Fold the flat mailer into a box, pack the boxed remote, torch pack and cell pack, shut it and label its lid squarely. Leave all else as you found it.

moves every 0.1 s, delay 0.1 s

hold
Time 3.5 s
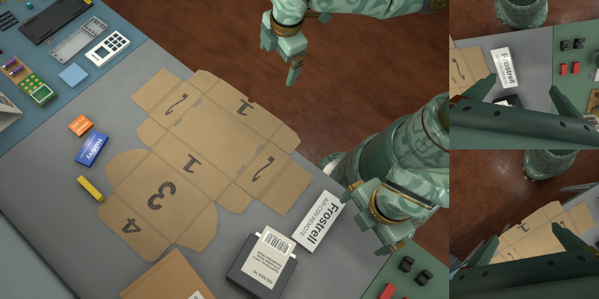C566 R532690392500600500546500411110e603642404 L571696295500600499547500412110e643639307

Le501500495
Le502500488
Le502500483
hold
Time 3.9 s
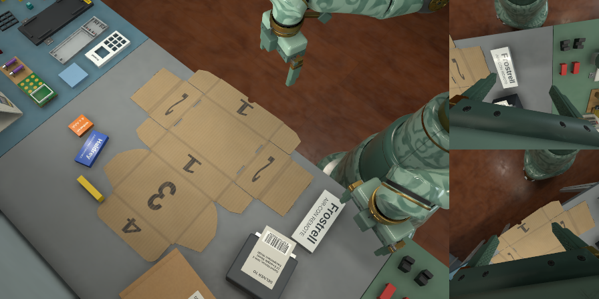C566 R532690392500600500546500411110e603642403 L571697295500600499547499412110e644639302

hold
hold
hold
Re498501511
Re496501520
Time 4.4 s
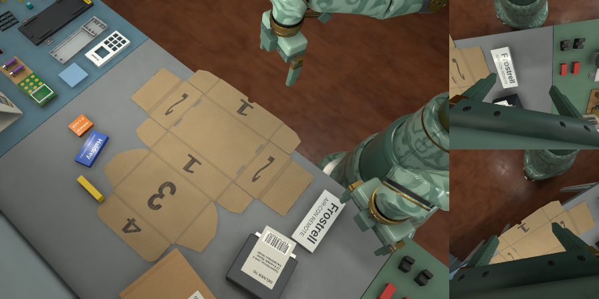C566 R532690392500600500546500411110e603642403 L571697295500600499547500412110e644639302

Re496501518
hold
hold
hold
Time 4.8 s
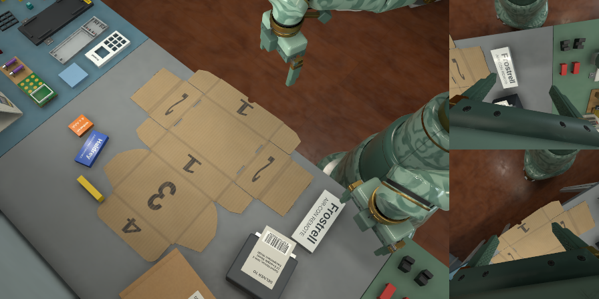C566 R532690392500600500546500411110e602643409 L571697295500600499547500412110e644639302

hold
B500496502
B501491504
B501485507
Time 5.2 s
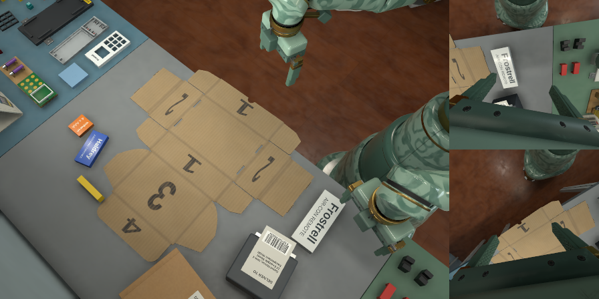C566 R532690392500600501547500412110e602643410 L571697295499600500547500412110e643639302

B502480509
R500500501 B502474512
B503469515
B503464517
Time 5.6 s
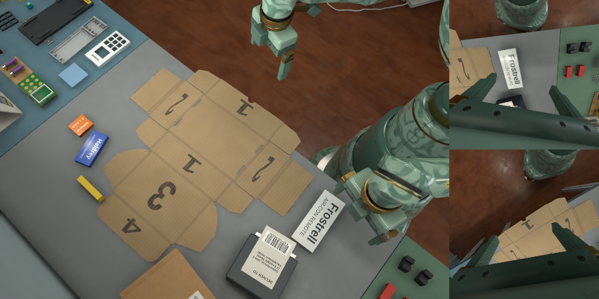C566 R525690397500600501550500413110e594643418 L568697302500600499550500413110e640639311

L500499501 B504459519
B504455520
B505452522
B505449524
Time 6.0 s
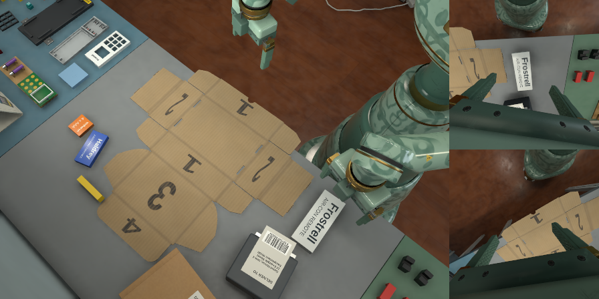C566 R515690404500600500554500416110e584643426 L562696311500600499554500416110e635639322

B505447525
B505445526
B506443526
B506442527
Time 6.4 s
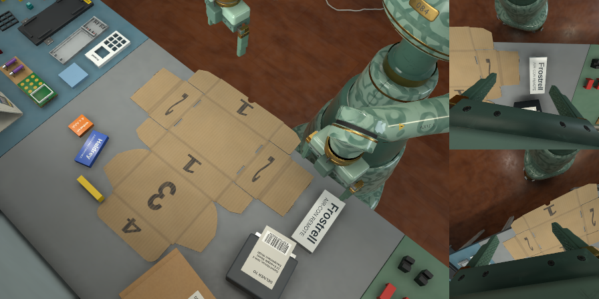C566 R500690413500600500560500420110e568643440 L554696324500600499560500420110e626639340

B506443527
B505443526
B505444526
B505445525
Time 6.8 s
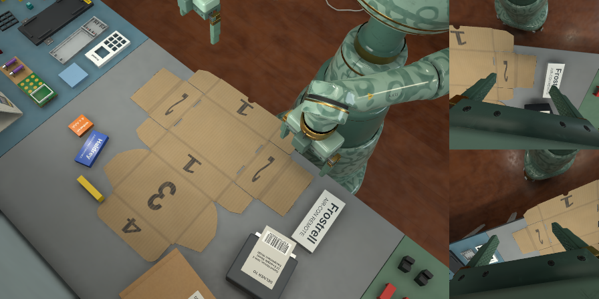C566 R483690422500600500566500425110e549643454 L543696337500600499566500425110e614639358

B505448525
B505450523
B505454521
B504457520
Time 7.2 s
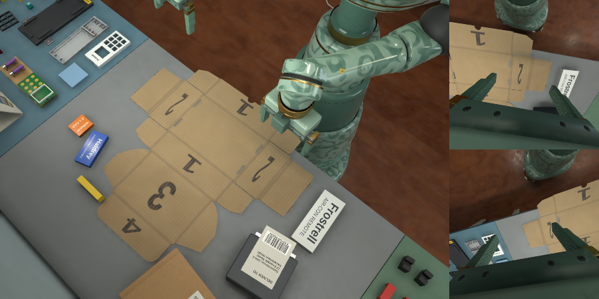C566 R467690428500600500571500430110e530643465 L534696348500600499571500430110e602639374

B503462518
B503466516
B503471513
B502477511
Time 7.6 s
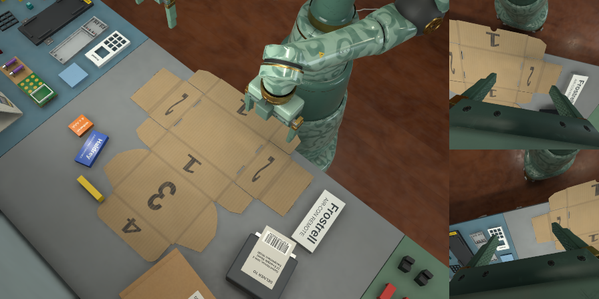C566 R456690432500600500575500434110e516643472 L526696355500600499575500434110e593639385

B501483508
B501488505
B501493503
hold
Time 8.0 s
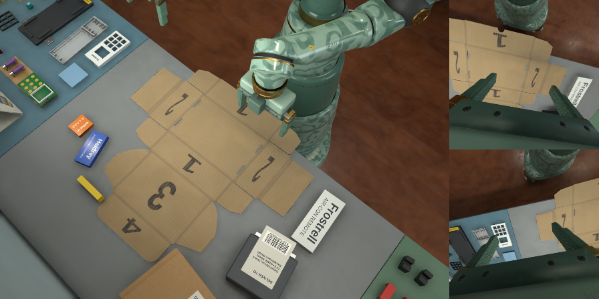C566 R451690433500600500576500435110e509643475 L523696358500600499576500435110e588639391

hold
hold
hold
hold
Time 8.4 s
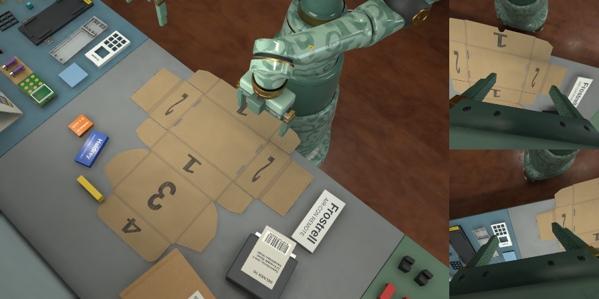C566 R451690433500600500576500435110e508643475 L523696358500600499576500435110e587639391

hold
hold
R498500499501498502500
R494500498502496504500
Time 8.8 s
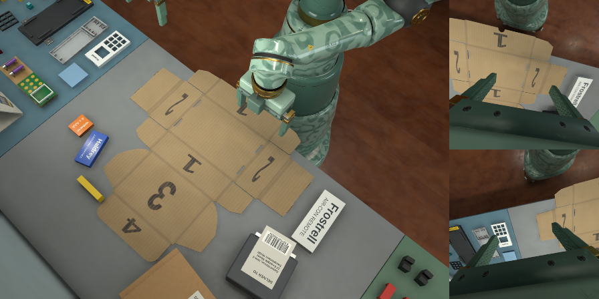C566 R450690433500600501576501435110e508643475 L523696358500600499576500435110e587639391

R490499497502493506500
R485498495503489509500
R481497493505486512500
R477496490506484514500
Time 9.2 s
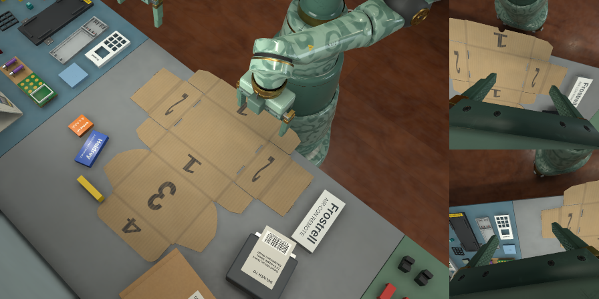C566 R445690432489599504583511446110e508643475 L523696358500600499576500435110e587639391

R473493487507481517500
R469490482508477520500
R467485477510474522500
R466480470511472524500
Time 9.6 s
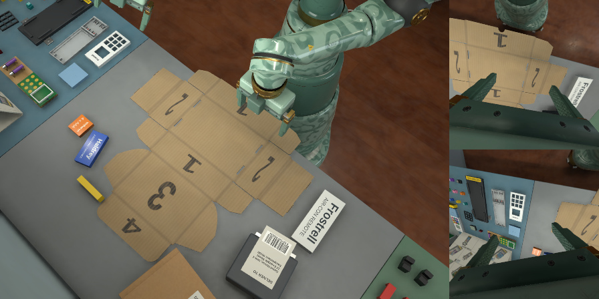C566 R432686424459591508589542480110e504642472 L523696358500600499576500435110e587639391

R467475463512469527500
R469470455513466529500
R475465447514463530500e490496494
R482461439516461532500e490496493
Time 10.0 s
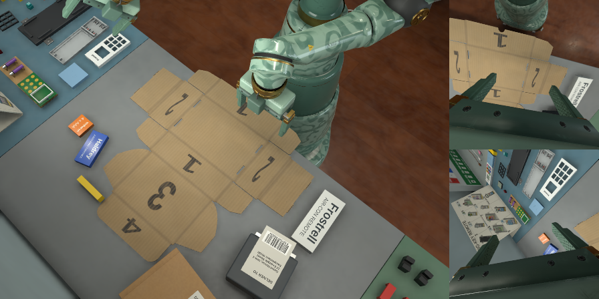C566 R420676409429571498569569522110e500640470 L523696358500600499576500435110e587639391

R493459430517459535500e490496493
R506459424518457537500e489495494
R522461421519455538500e488494495
R537467421520454539500e487494495
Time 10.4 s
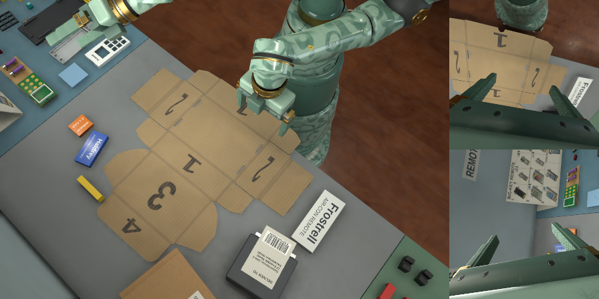C566 R420657375415531458493573568110e494638465 L523696358500600499576500435110e587639391

R551475424520453540500e487494495
R561481429520452542500e485493494
R565485439519454542500e483491493
R564486450517455543500e482488491
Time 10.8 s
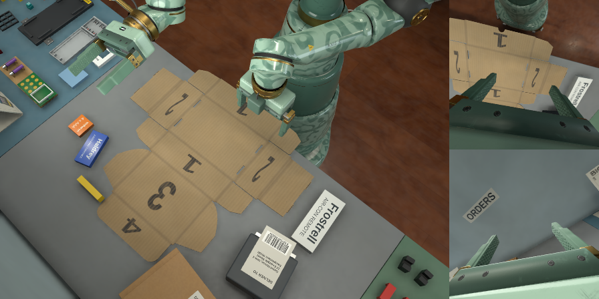C566 R439650349442509419425533557110e490636463 L523696358500600499576500435110e587639391

R559486461514457542500e481486490
R555488471513459542500e479485488
R550495481513461542500e479484488
R543504492513462542500
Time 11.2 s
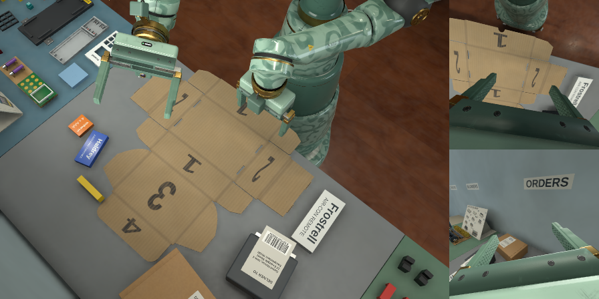C566 R463645333493509401404471505110e483630458 L523696358500600499576500435110e587639391

R536511502513463541500
R527518511514464540500e482482489
R516523519515465538500e485482490
R506526525515467536500e485482490
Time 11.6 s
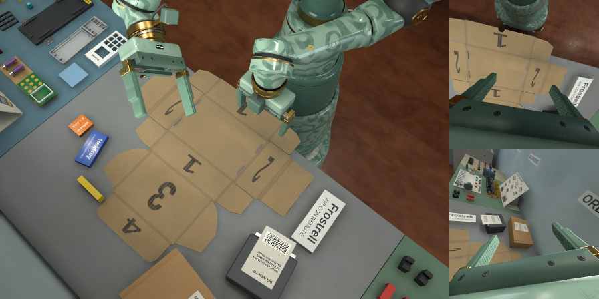C566 R476651335531535412446430453110e475623454 L523696358500600499576500435110e587639391

R495526529516469535500e485481491
R485524533516471533500e486481491
R477520535517473530500e487481492
R472516536517475527500e488482492
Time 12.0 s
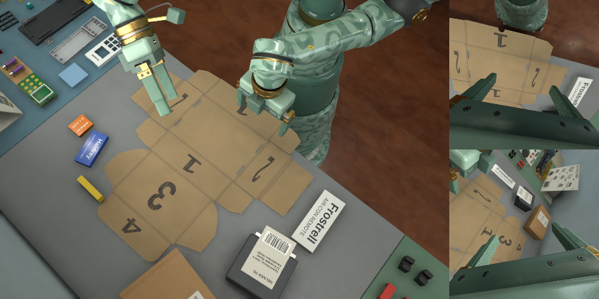C566 R473662347538570440508432427110e469616451 L523696358500600499576500435110e587639391

R468511536517477525500e489484493
R465506535517479523500e491485494
R464502533516481521500e492485494
R466498530515483518500e493486495
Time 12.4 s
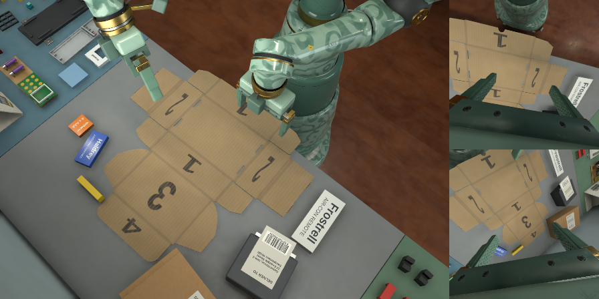C566 R460666362524592470552461424110e464610449 L523696358500600499576500435110e587639391

R468496527514486516500e494488496
R471495524513488513500e495490497
R475493520511491511500e496491497
R480493516509493509500e497493498
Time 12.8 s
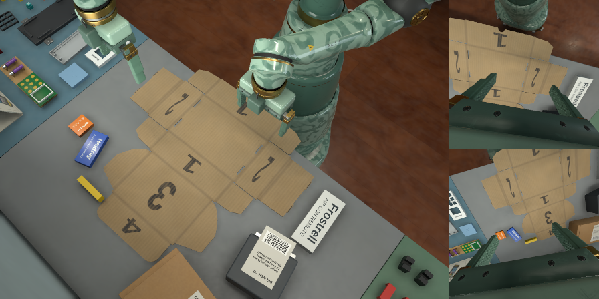C566 R447664373508599491571488431110e462605447 L523696358500600499576500435110e587639391

R485494512506495506500e498495499
R490496508504496504500
R495497504
hold
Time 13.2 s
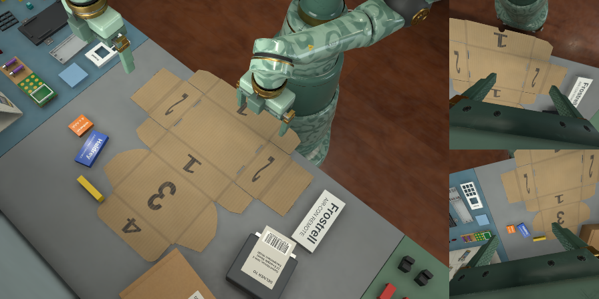C566 R441662377500600499577500436110e461602447 L523696358500600499576500435110e587639391

hold
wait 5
R501499500501500500478 L498486483500500500478
R501499500501500500460 L496473466500500500460
R501500500500500500468 L495467457500500500462
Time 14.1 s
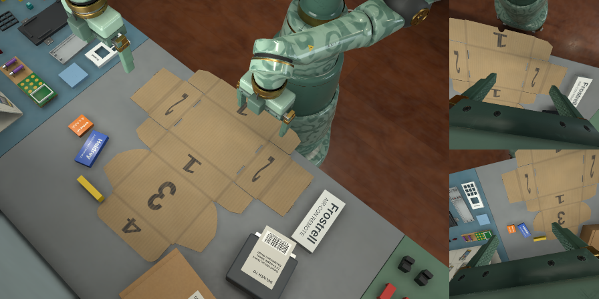C566 R441662377500600500577500436098e461602447 L522695356500600499576500435105e587638390

R500501500500500500474 L495468458500500500470
L495466458
R500499501500500500478 L495466458500500500478
L495467458
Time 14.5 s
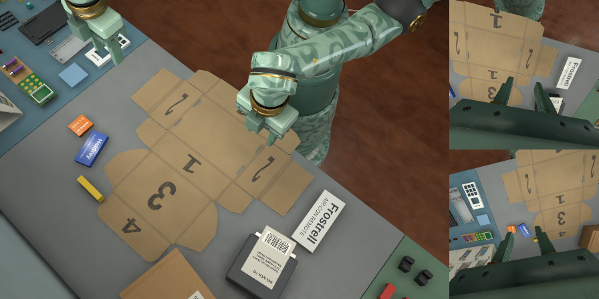C566 R441662377500600500577500436029e461602447 L520679336500600500576500435029e577630377

R501499500500500500478 L495467458500499499478
L495467458
L495469461
L497480476
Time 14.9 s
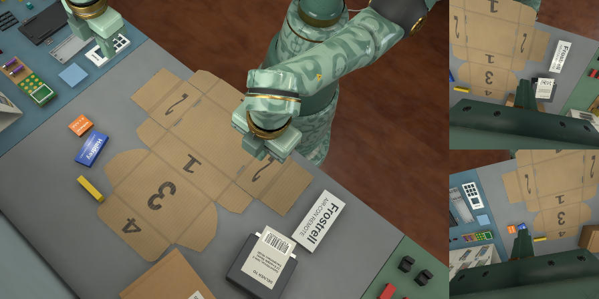C566 R441662377500600500577500436000e461602447 L518667320501600500577500436000e572621368

L500492491
L501499500
hold
L500500501
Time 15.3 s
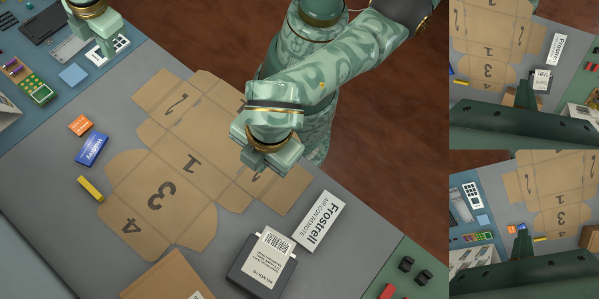C566 R441662377500600500577500436000e461602447 L517662314500600500577500436000e570616363

R500500500
R500501500 L500501500
R500505501e500507501 L500504500e500506500
R500510501e500514501 L500510500e498512502
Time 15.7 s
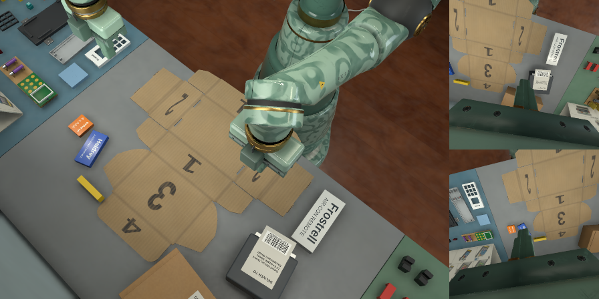C566 R441662377500600500577500436000e461603447 L517662314500600500577500436000e570617363

R500516501e500520501 L500516501e497519504
R500520499e500523500 L500520501e496522504
R501525500e501526500 L501525500e497525504
R501527500e501527500 L500527500e497525504
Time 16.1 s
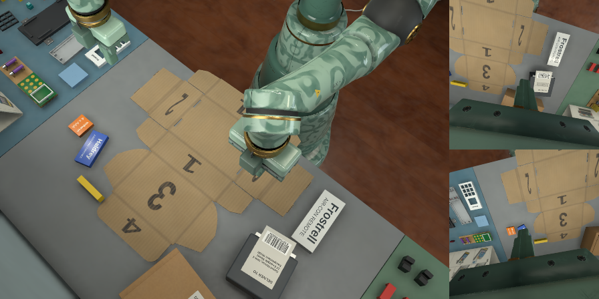C566 R441669377500600500577500436000e461610447 L517669314500600500577500436000e569623364

R500526500e500526500 L500526500e497525503
R500523501e499525501 L500523501e497525503
R500521501e498524501 L500521501e497524503
R500521501e498524501 L500521500e496523503
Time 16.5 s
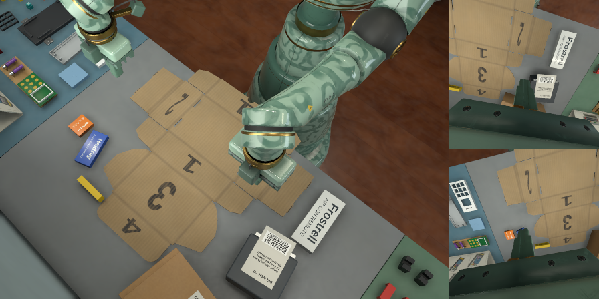C566 R441680377500600500577500436000e461621447 L517680314501600500577500436000e567634365

R500521500e498523500 L501521500e496524503
R500521500e498524500 L501521500e496524503
R500520500e497523500 L501520500e496524503
R501521501e497524501 L500521501e496524503
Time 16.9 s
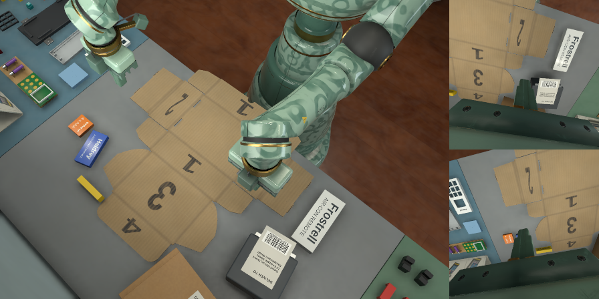C566 R441689377500600500577500436000e460630447 L517689314500600500577500436000e566644367

R501520500e497523501 L500520501e495523503
R500521500e497523500 L500521500e495523503
R500520500e497523500 L500520500e495523503
R500520501e497523501 L500520500e495523503
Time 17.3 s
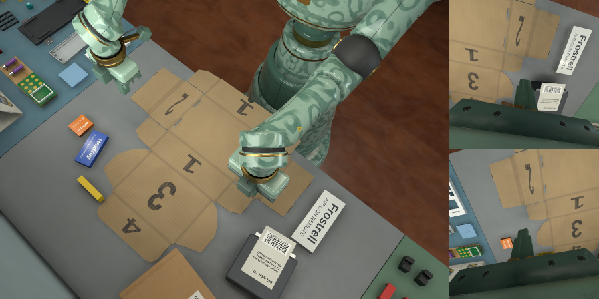C566 R441698377500600500577500436000e459640447 L517698314500600500577500436000e564654368

R500519501e496523501 L501520501e495523504
R501520500e496523501 L501520501e494523504
R501519500e496522500 L500519500e493523505
R501519500e495522501 L500518500e492522505
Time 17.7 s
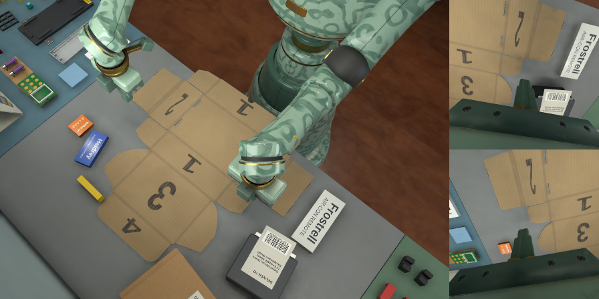C566 R441707377500600500577500436000e457652448 L517707314500600500577500436000e561666370

R500518500e495522501 L500518500e491522505
R500516501e494522501 L500516501e489521507
R500512501e493518502 L500512500e488518507
R500506500e495510501 L500506500e490509507
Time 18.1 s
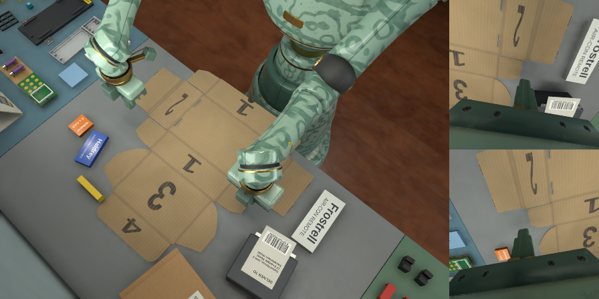C566 R441714377500600500577500436000e455659448 L517714314500600500577500436000e558673372

Re498502500 Le494502505
hold
R501500501 L501500501
hold
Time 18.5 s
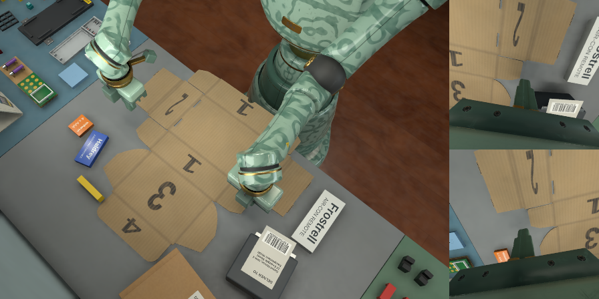C566 R441715377500600500577500436000e454661448 L517715314500600500577500436000e555675374

hold
R501517501 L502515500500500501500
R502534502500499500500 L504531499
R502544502500498500500 L505540499
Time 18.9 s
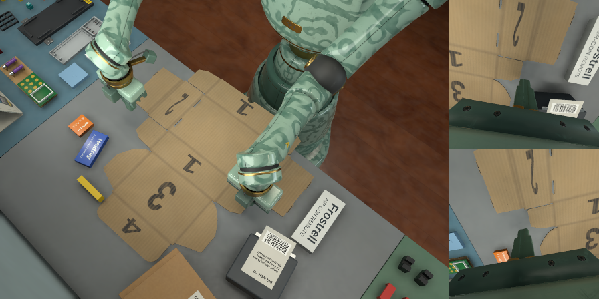C566 R441720378500600500577500436000e456664448 L517719314500600500577500436000e558677373

R501541501499498500500 L504537499
R501531502 L503529500500499500500
R501519501 L501518500
R501509500 L500508500
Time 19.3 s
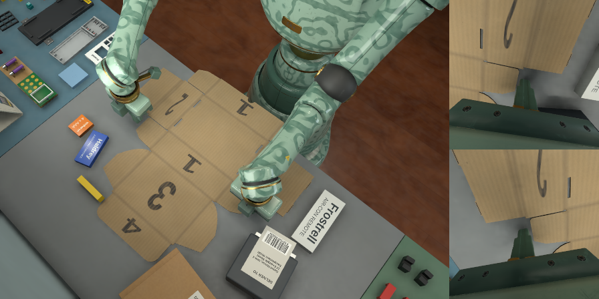C566 R442734378501600500578500438000e459667447 L519733313500600500577500436000e563679371

hold
hold
R501508501500500500500
Le509503493
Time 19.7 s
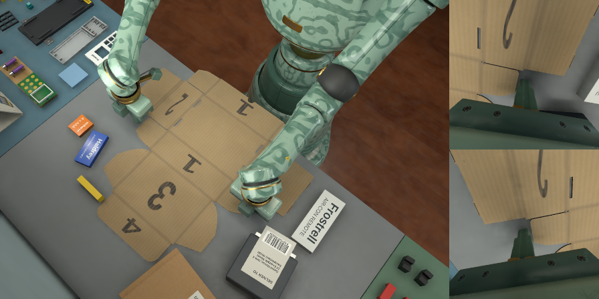C566 R442734378500600500578500438000e460667447 L519733313500600499577500437000e563679371

Le517504486
Le520503482
Le520501481
Le520499480
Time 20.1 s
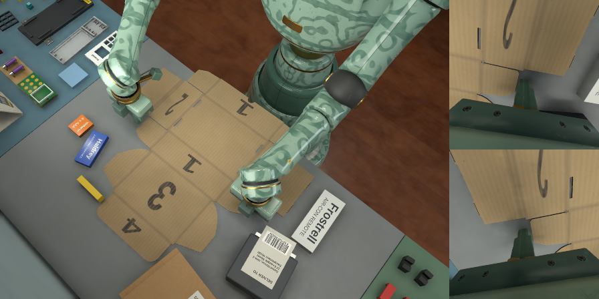C566 R442734378500600500578500438000e459667447 L519733314500600500578500437000e568680367

Le519497479
Le518494479
Le517492478
Le516490478
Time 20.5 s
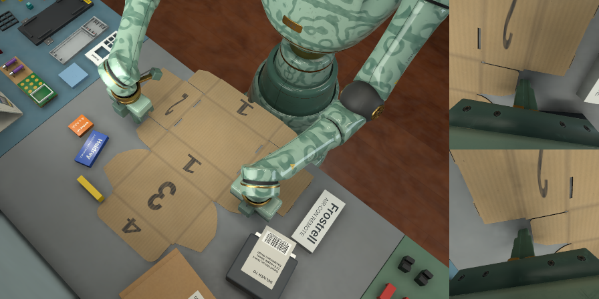C566 R442734378500600500578500438000e460667447 L519733314500600500578500437000e577678356

Le514488478
Le512486479
R502508500 L499505500e509486482
R505506497 L495504503e502492491
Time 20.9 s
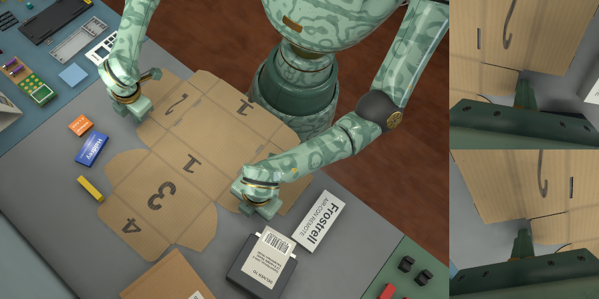C566 R442734378500600499578500438000e460667447 L519733314500600500577500437000e582672347

R508504495 L493504505e497497498
R508504494 L492503506
L492501506
R505504497 L494498504
